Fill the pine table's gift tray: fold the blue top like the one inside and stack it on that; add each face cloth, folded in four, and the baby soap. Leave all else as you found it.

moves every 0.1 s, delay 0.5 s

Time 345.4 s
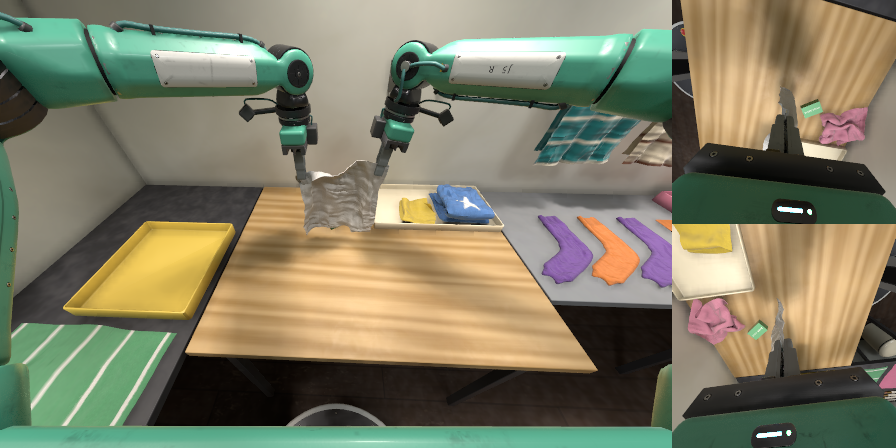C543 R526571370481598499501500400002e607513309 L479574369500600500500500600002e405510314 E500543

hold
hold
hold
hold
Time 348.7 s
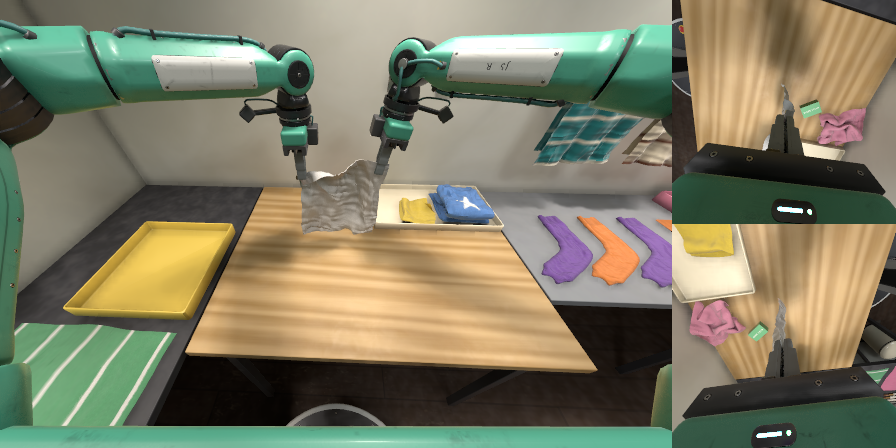C543 R526570370483599499501499400002e606512309 L479574369500600500499500600002e404512315 E500543

R500503500501500500500 L500503499
R500507501502500500500 L500508500501499500500e501514504
R500512500502500500500 L500512501502499500500e499510502
R500516501502500500500 L499516502503500500500
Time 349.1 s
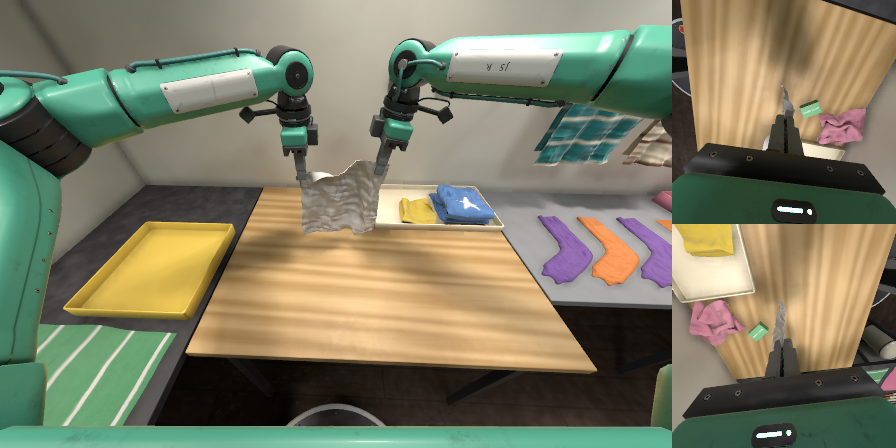C543 R526571370483599499501499400002e606513309 L479574369500600500499500600002e401527320 E500543

R500519502502500500500 L499519502
R501520502503501500500 L499520502502500500500
R501518501503501500500 L499517501503500500500
R500515500502500500500e500504502 L499515500503500500500
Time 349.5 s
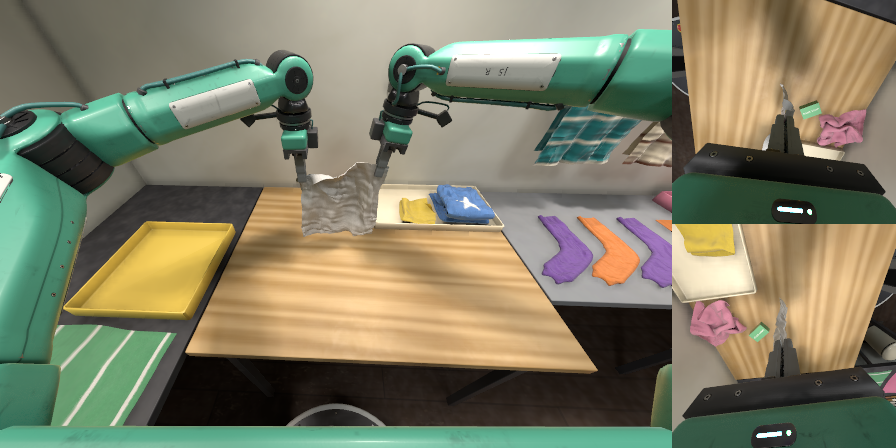C543 R526573370483599501502501400002e606513309 L479577369500600501498499600002e400536323 E500543

R500512497502500501500 L499512497503500500500
R500509493503500501500 L500509493503500500500
R501507488504500500500 L501507488503500500500
R500505484503500500500 L501506484503500500500
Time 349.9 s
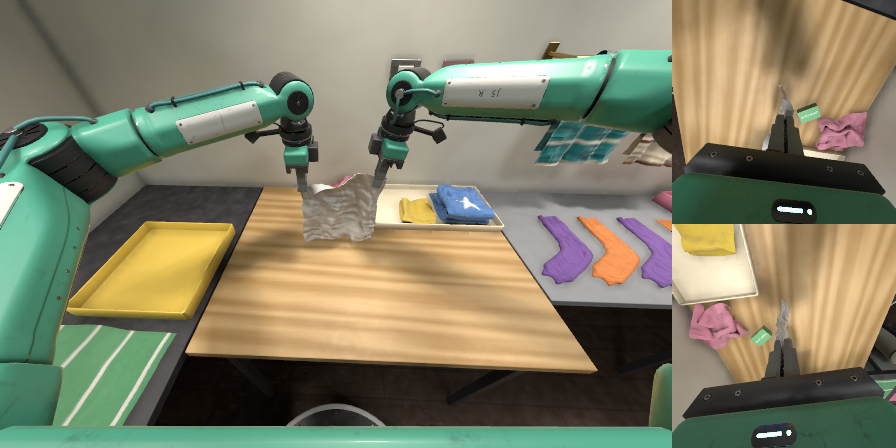C543 R526582371483598504501505400002e607516310 L479585371500600504499496600002e399540323 E500543

R500505482503500500500 L500506482503500500500
R500506481503500500500 L499506482503500500500
R500507482503500500500 L500507482502500500500
R500508483502500500500 L501508483502500500500
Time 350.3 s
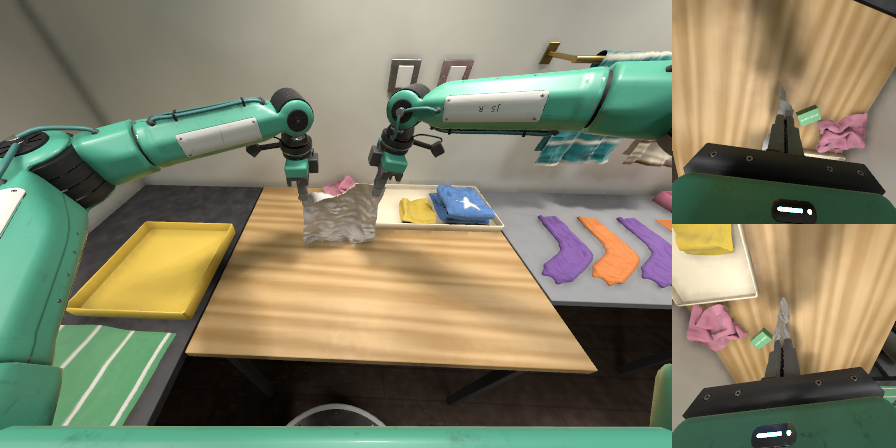C543 R526587370482598508501509400002e609517309 L479591369500600509499491600002e397543323 E500543

R500509484502500500500 L500509484502500500500
R500509484502500500500 L500509484502500500500e495511499
R500509484502500500500 L500509484503500500500e496510499
R500510484502500500500 L501510484e496507499
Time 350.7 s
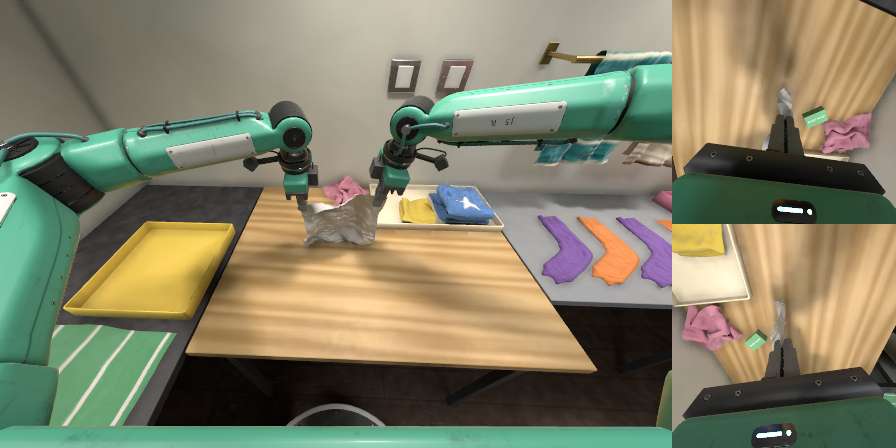C543 R526590364482598512501513401002e613516307 L479593363500599513499487599002e393544321 E500543

R500510484503500500500 L501510485502500500500
R501510484503500500500 L501511484502500500500e497530501
R500511484e502502499 L500512484e501561502
R500512484e500501500 L499513485e505570500
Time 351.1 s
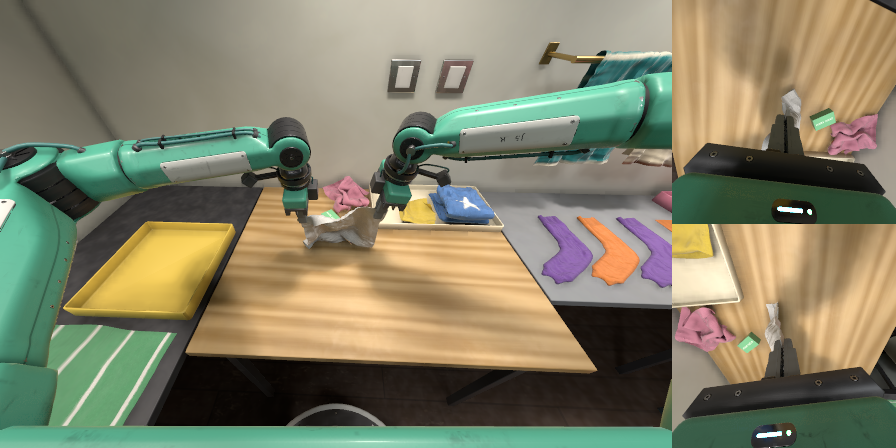C543 R526594357482597516501516401002e615515305 L479597356500599516499484599002e390547321 E500543

R500513483499500500500 L499514484500499500500e509564497
R500514482 L500514482e509557494
R500515481499501500500 L500514482e509549492
R500515482 L500515483499500500500e509541491
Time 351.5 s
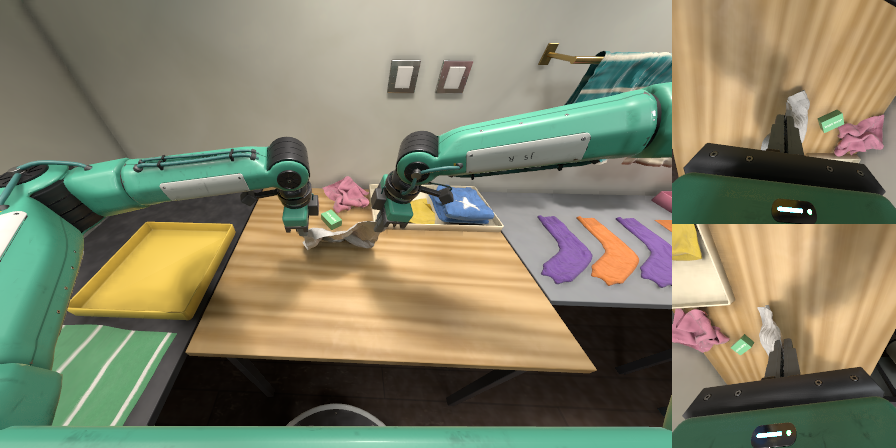C543 R526599350482596520501520402002e617515304 L479603349500598520499480598002e389553321 E500543

R500514483499500500500 L500515483e508537490
R499514482499499500500e478473498 L500514484499500500500e508532491
R499513484e451439491 L501513485e507525492
R500509487499500500500e440437488 L499511486e505520492
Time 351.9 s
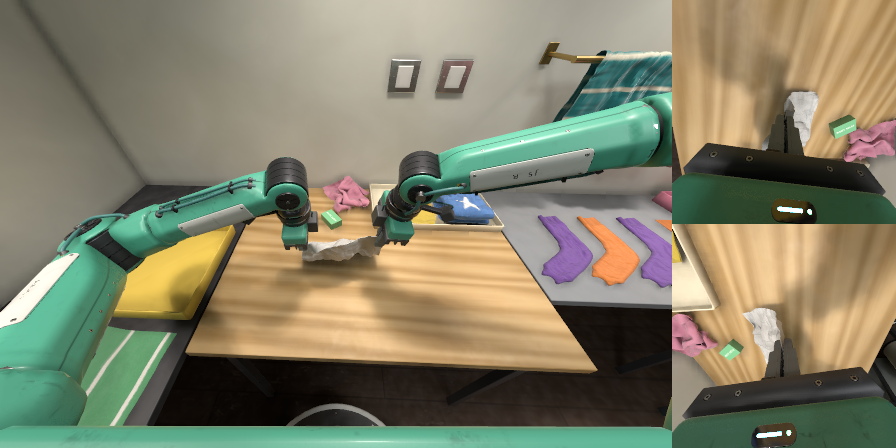C543 R526605342482597519501519402002e617516303 L479609342500598520499480598002e392581319 E500543

R501507490499501500500e454460492 L499509489500500500500e503515493
R501505493e473482497 L500507493499500500500e501509495
R502504495e487494500 L501504497e500504498
Re496500501
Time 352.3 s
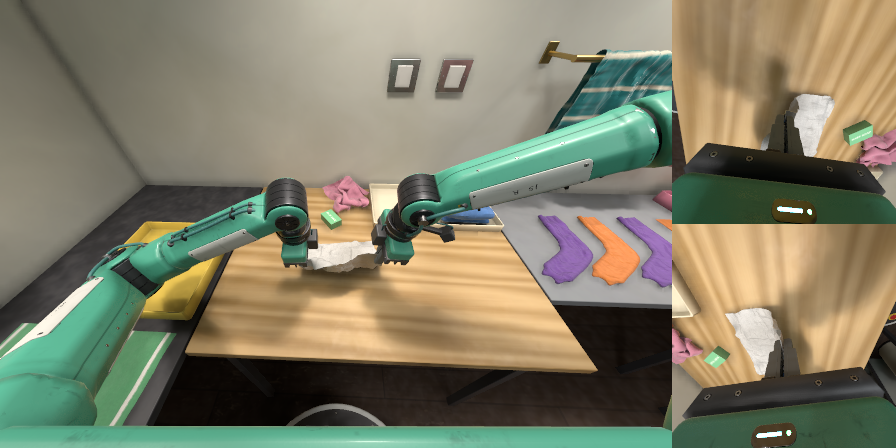C543 R526612335482597517502518402002e613512303 L479615335500598518499482598002e394597315 E500543

hold
hold
hold
hold
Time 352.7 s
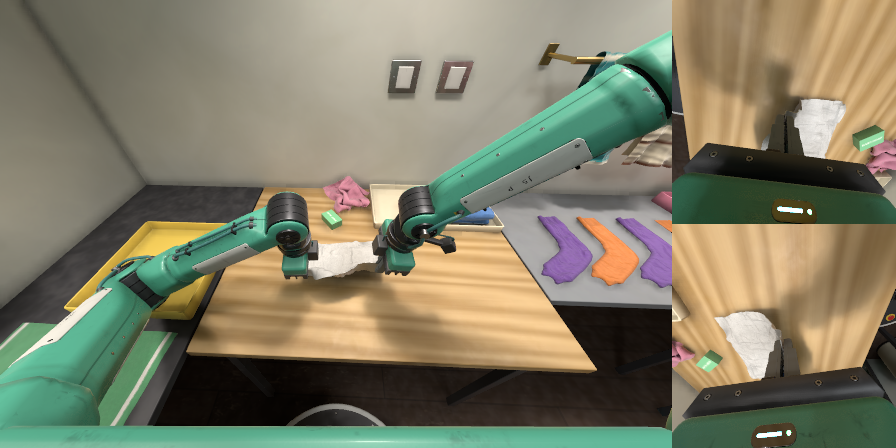C543 R527616332482597517501517401002e594492300 L479620331500599517499483599002e397604312 E500543

hold
L501499498
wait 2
R500499503496500499500 L500498502496500500500
R500499507493500499500 L499497505493500500500e501494504
R500499512492500500500 L499497509492500500500e497486506
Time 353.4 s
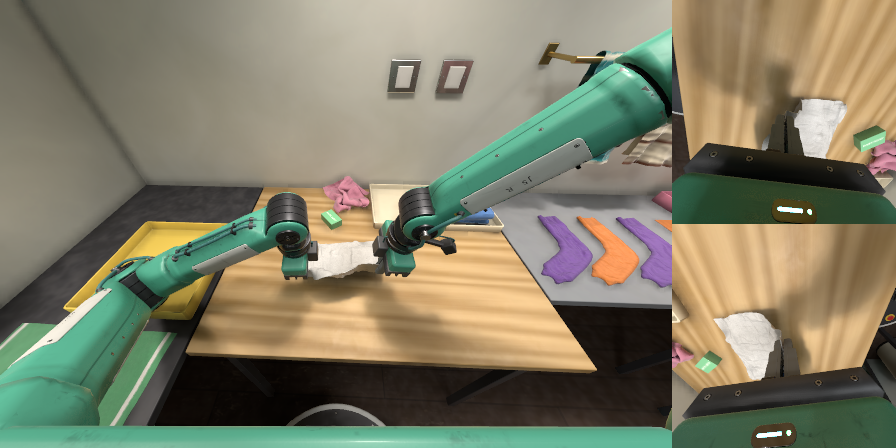C543 R527616331482597516501517401002e593492299 L479620331500599517499483599002e396605312 E500543

R500498514492500500500 L498497511492500500500e494480507
R500498515491500500500 L498497512491500500500e494478508
R500498516491500500500 L498497513491500499500e495478508
R500498517492500500500 L498497514492500499500e496479507
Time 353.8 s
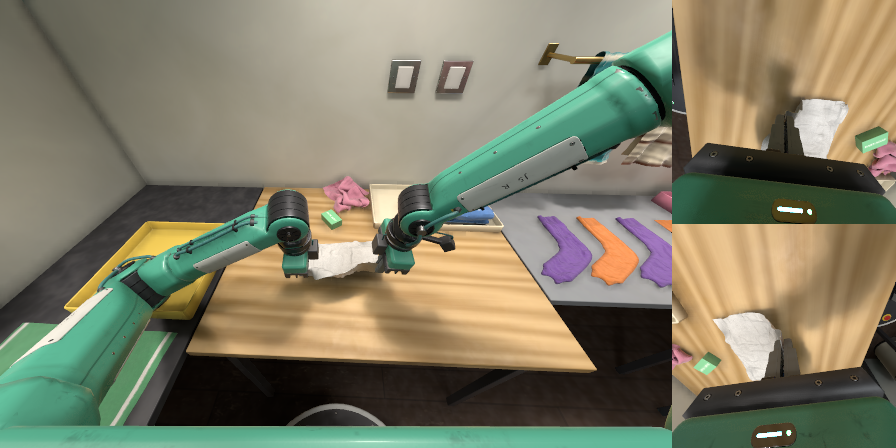C543 R527616333483598513501513401002e595493301 L480619332500599513499487599002e397605312 E500543

R500499516492500500500 L498498514492500500500e498479507
R500500516492501500500 L499499513492500500500e501479508
R500502516492501500500e501526514 L500501513492500500500e502482507
R499505516492500500500e502531516 L500503513492500499500e503484507
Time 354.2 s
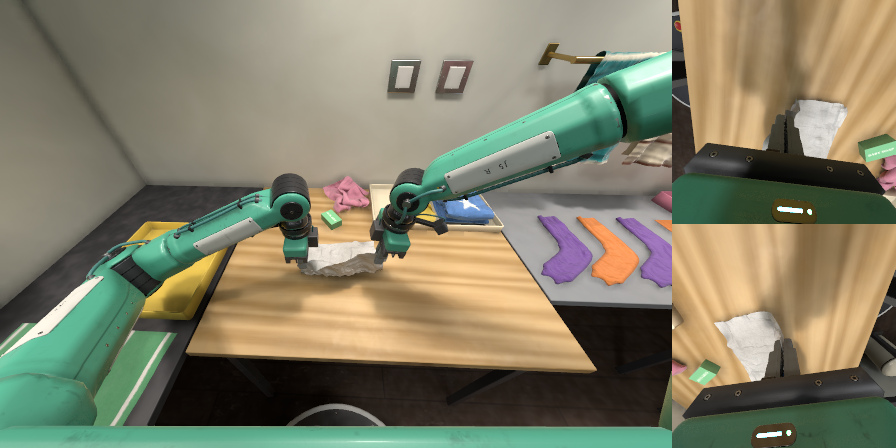C543 R527615339483599499501500400002e602503305 L479619337500600500499500600002e395597315 E500543

R500508516491500500500e497529516 L500505513492500499500e504485507
R500509516491500500500e491525515 L499507513492500500500e506485506
R499510515492500500500e489523515 L499508513491500500500e508486507
R499510513492500499500 L499508512491500500500e509487507
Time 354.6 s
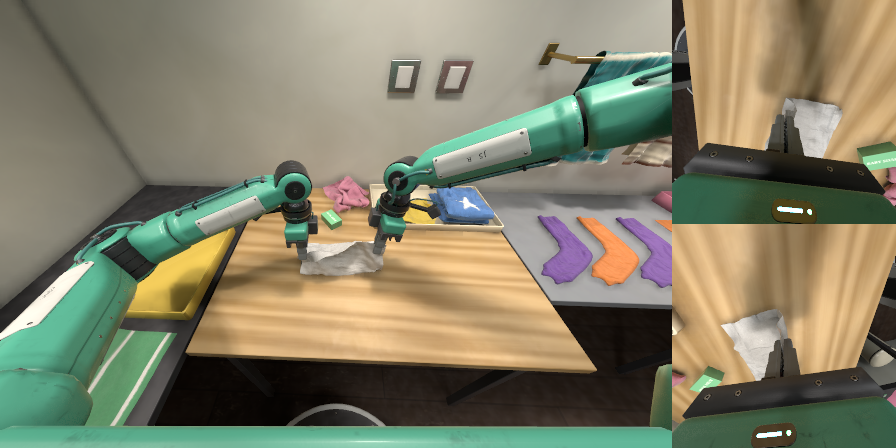C543 R527615346483598487501487401002e603511310 L478618343500599487499513599002e394588318 E500543

R500511512492500499500 L500508510492500500500e511491507
R500511511494500500500e492526512 L500509509494500500500e509496505
R500512510495500500500e496530510 L500511508495500500500
R501515509496500500500 L500512508496500500500
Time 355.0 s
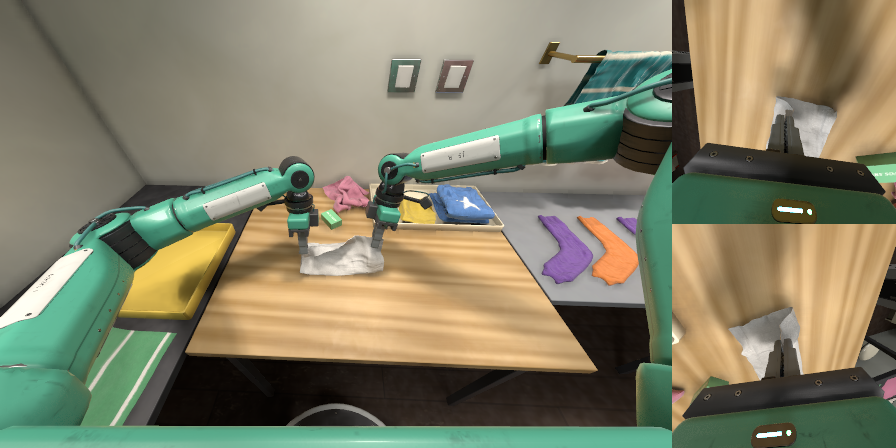C543 R527618353483595475501475403002e602522316 L478621348500597476499524597002e396580321 E500543

R500516508496500500500 L500513507496500500500
R499514508496500500500 L499513506496500500500
R499513507495500500500 L500512505496500500500
R500511505495500500500 L500510504496500500500e510502503
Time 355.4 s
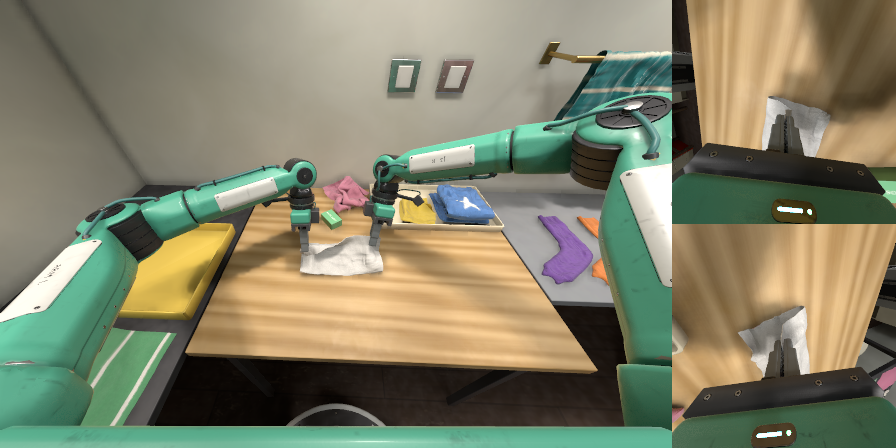C543 R526624359483592464501463407002e598532321 L478626354500593463499537593002e399576323 E500543

R500508503496500500500 L500507503496500500500e509499503
R500504500 Le506499502
L500500499
hold
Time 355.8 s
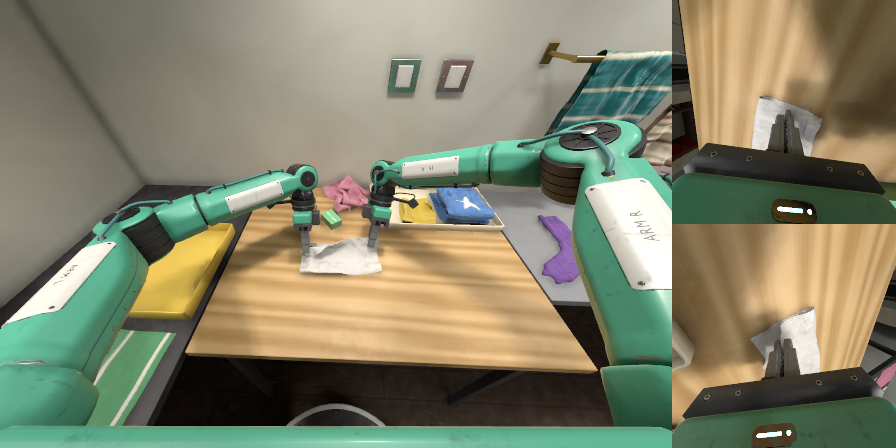C543 R526631363483589457501457410002e595541324 L478631357500590457499543590002e403579324 E500543

hold
L500499499499500500500
hold
R500499499500500500510 L500499499500500500510
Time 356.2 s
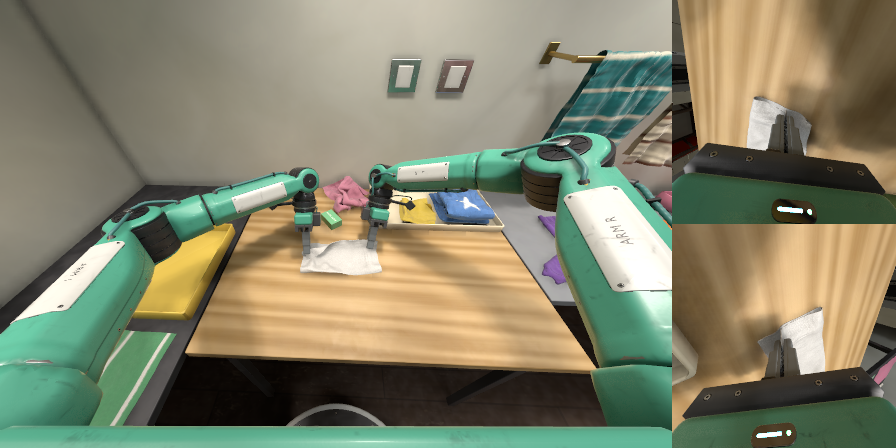C544 R526634364483587453502453412002e591546326 L478634359500588453499547588002e406579325 E500543

R500498499500500500507 L500498499500500500507
R500497499500500499512 L500498499500500500512
R500497500 L500497499
R500497500500500500500 L500496500
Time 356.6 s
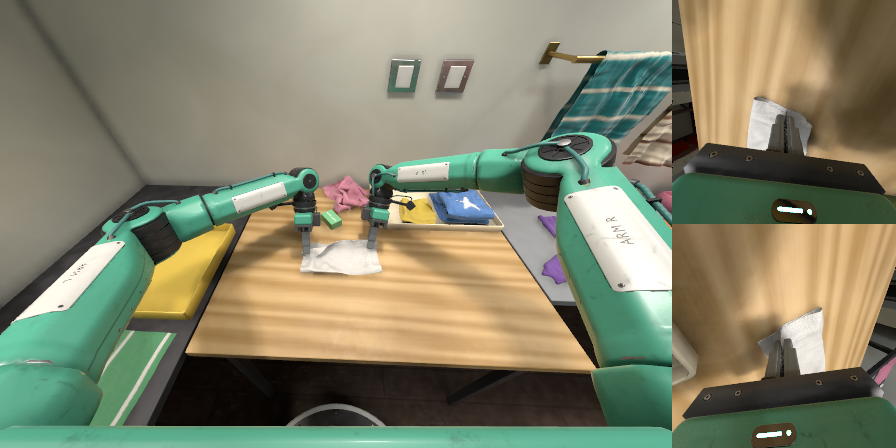C543 R526634365483587453501453412002e592546326 L478634359500588453499547588002e406580325 E500543

R501496502 L500495501
R501495504 L500495503
R501494507 L500494505e505492503
R502493508 L500492506e505487504
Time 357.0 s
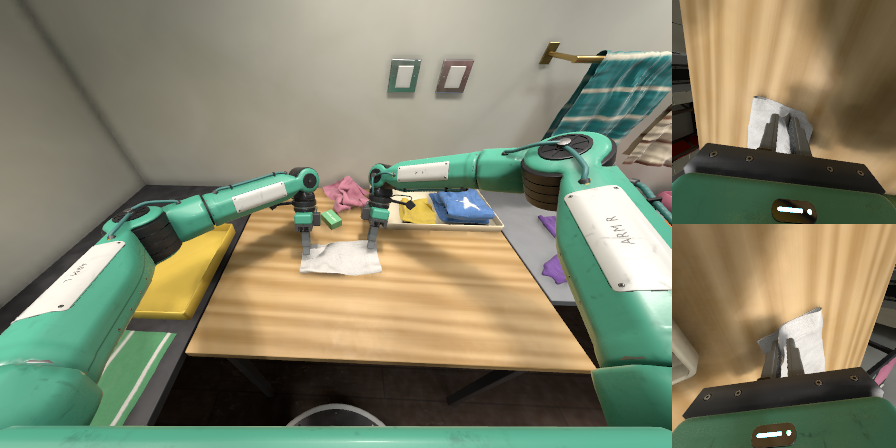C543 R526634365484587453501453412016e591546326 L478634359500588453499547588018e406580325 E500543

R502492509 L499491507e507487505
R502491507 L500490507e506490503
R501491505 L500490506e507494503
R501490502502498500505 L499488505502501499504e503494502
